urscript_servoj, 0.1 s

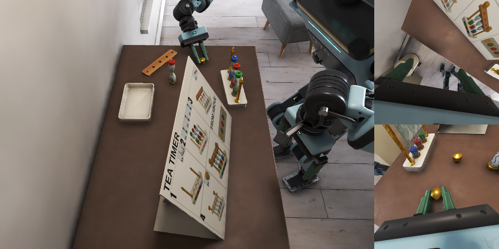R joints 109 66 -87 96 -45 66 -83, 496 -255 19, -10 77 -62, 99 12 -1, 25. L joints 156 59 -102 102 109 -101 43, 494 337 207, 0 0 -100, 0 -100 0, 110. Torso joints 276. Base. Camera 848 589 809, -19 -56 -80, -94 33 -1
servoj([1.9064, 1.1497, -1.5129, 1.6725, -0.7925, 1.1477, -1.4498]) # right
rq_move(198) # right
servoj([2.7300, 1.0300, -1.7862, 1.7849, 1.8977, -1.7622, 0.7569]) # left
rq_move(0) # left
set_torso([0.276])
set_base([0.000, 0.000, 0.0000])

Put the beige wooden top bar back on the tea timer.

rq_move(218) # right
set_base([0.000, 0.000, 0.0001])
